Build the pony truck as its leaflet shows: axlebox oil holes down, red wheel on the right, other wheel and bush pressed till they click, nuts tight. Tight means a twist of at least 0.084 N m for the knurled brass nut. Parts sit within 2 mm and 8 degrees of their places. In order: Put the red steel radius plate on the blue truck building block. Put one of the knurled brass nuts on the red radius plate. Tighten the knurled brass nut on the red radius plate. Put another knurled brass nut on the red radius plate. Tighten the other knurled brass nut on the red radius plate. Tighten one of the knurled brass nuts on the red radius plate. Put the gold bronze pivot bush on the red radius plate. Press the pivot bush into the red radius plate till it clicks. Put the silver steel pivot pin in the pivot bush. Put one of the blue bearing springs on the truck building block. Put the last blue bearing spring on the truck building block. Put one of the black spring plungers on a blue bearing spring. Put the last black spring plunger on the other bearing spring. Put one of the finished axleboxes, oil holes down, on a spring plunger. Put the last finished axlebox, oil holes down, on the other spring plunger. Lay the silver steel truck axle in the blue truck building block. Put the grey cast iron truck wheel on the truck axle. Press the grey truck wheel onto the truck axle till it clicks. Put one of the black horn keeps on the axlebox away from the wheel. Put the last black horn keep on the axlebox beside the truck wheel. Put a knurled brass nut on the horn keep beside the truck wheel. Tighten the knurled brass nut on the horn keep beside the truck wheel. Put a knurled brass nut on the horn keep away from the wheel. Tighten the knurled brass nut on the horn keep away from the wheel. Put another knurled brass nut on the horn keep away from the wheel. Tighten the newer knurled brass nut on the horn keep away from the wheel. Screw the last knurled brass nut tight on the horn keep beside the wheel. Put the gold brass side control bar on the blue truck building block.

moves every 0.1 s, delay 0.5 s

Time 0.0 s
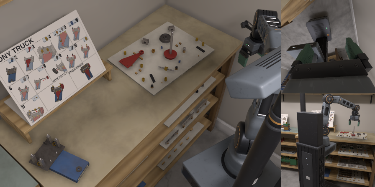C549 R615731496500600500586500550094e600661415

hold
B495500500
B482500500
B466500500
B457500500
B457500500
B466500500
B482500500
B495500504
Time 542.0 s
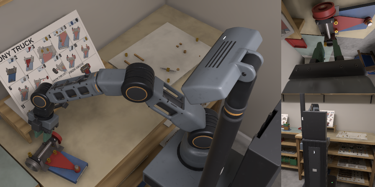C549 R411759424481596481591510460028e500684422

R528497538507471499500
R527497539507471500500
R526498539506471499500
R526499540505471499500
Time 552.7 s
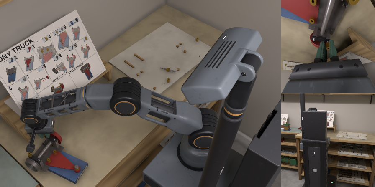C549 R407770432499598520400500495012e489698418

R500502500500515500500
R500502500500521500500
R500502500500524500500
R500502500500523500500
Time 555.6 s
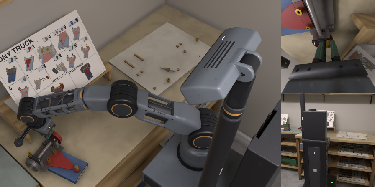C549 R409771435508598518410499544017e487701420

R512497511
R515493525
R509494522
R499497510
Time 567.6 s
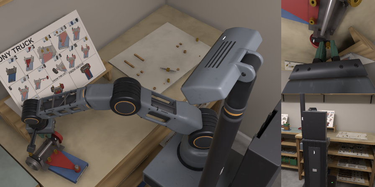C549 R408771433499598521400500496016e489698418

R500501500500504501500
R500501500500509501500
R500501500500516500500
R500501500499521500500
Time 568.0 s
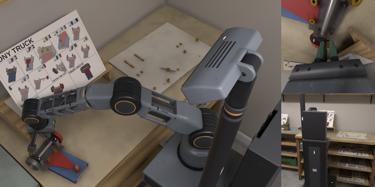C549 R408771433499598520400500496012e490697418

R500501500499524500500
R501501500500524500500
R501501501500520500500
R501501501500514500500
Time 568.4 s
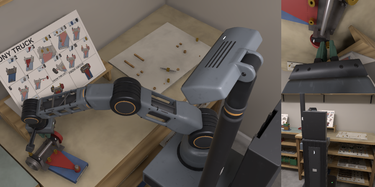C549 R408771433500598520400499504012e489698418

hold
R501501500500503500500
hold
hold
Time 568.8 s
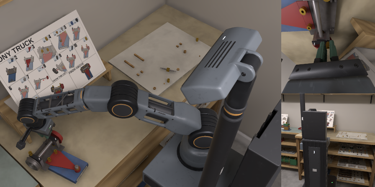C549 R408771433507598519406499535012e487702419

R501501500500500500510
R501501500500500500505
hold
hold
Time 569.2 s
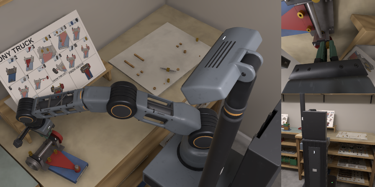C549 R408771433508598518410499543011e486703419

hold
hold
R500499500
hold
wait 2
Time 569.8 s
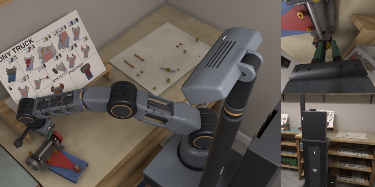C549 R408771433508598518410500544018e486703419

R500496501
R501491502
R507485507500501500500
R515483515501502501512
R527485527502506502500
R537489537502511502500
R544493543503517504500
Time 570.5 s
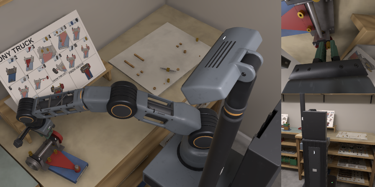C549 R408771433508598518410499544016e487703419

R547495546504521505500
R550496547505523505500
R550496548505524506500
R549497547505524506500
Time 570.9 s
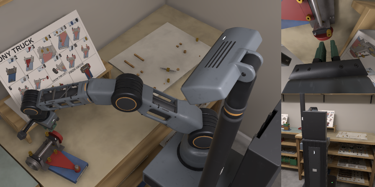C549 R414765439507598519412497547021e492694421

R549497547504524507500
R549498548504524507500
R550498548505524507500
R549498547505524507500
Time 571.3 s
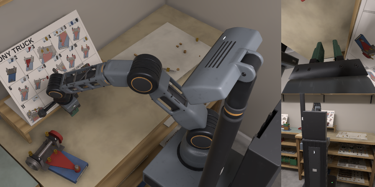C549 R434762458507597522429489570028e506680428

R549498547504523507500
R549499548504523508500
R550499548505524508500
R550499547505524508500
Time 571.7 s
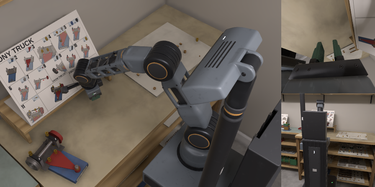C549 R455761478505596526459478588028e519672433

R549499547504523508500
R549499548504523509500
R549499549504523509500
R549500548504523510500
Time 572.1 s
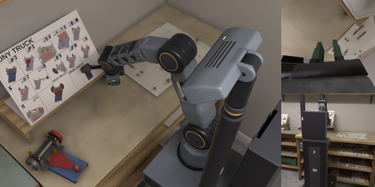C549 R476761498503595530493470595028e530668437

R549500549504523510500
R549500549504523510500
R549500549504523510500
R549501548504523510500
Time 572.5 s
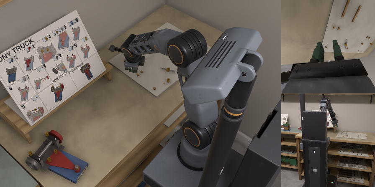C549 R497760517502594535530466589028e537667442

R549501549504522511500
R549501549503522511500
R549502549503522511500
R549503549503522511500
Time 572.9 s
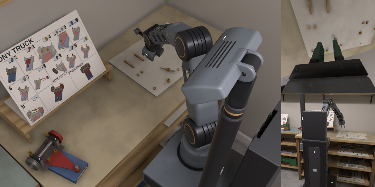C549 R518760537501592539562469572028e543669450

R548503550503522512500
R547504549503520511500
R546505548503518510500
R542505544503513507500
